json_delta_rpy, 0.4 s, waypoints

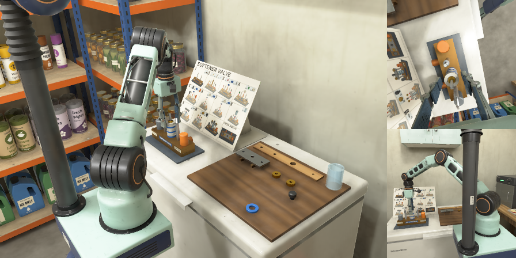R 447 446 126, 0 0 -100, -100 0 0, 57. Base. Camera -235 -722 784, 50 73 -46, 81 -59 -7

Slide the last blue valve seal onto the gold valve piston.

{"arm": {"position": {"x": 0.0, "y": -0.9, "z": 53.7}, "rotation": {"roll": 0.0, "pitch": 0.1, "yaw": 0.0}}, "base": {"forward": 0.0, "left": 0.2, "turn_left": 0.0}}
